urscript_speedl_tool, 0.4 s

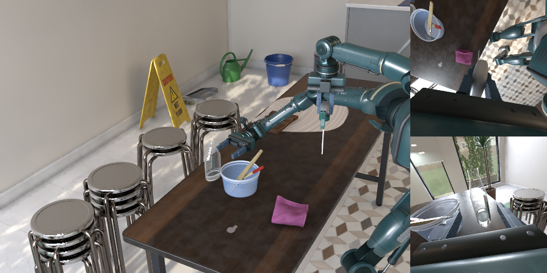R 33 963 1761, -71 8 -70, -70 -2 71, 80. L 351 659 1456, 0 100 1, 95 0 -32, 26. Camera 1800, -2 45 89, 100 5 0

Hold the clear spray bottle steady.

speedl(in_tool([-0.012, 0.004, 0.124, 0.00, 0.00, 0.00]), a=5) # right
rq_move(105) # right
speedl(in_tool([0.000, 0.000, 0.000, 0.00, 0.00, 0.00]), a=5) # left
rq_move(255) # left
